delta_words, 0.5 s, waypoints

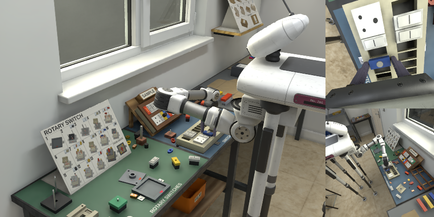R 274 917 1690, 0 100 0, -83 0 55, 63. Base. Camera 971, 1 42 91, 100 -3 0

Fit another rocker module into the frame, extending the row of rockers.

R left 8 up 38 near 7 cw 2 B500500500
